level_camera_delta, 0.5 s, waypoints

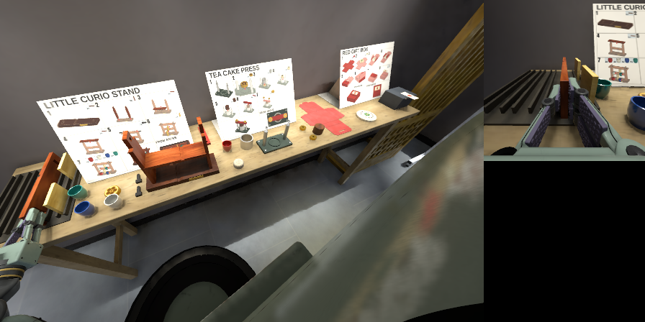R -633 480 186, -40 5 92, 92 0 40, 12. Base. Camera 1328, 0 76 65, 100 0 0

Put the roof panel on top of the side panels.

R500458500500500500489
